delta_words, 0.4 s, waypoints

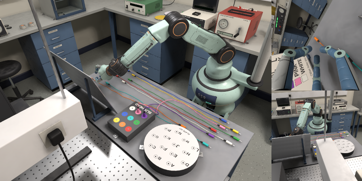R -261 698 1020, -61 57 55, 41 82 -39, 23, tips 0 -23 147, 15 9 147, -15 9 146. Base. Camera 766, -3 63 78, 100 4 0

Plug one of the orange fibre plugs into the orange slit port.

R left 25 down 27 away 18 tipaway 4 ccw 3 tipleft 2 open 1t500500500i500500500m499500500 B500500500
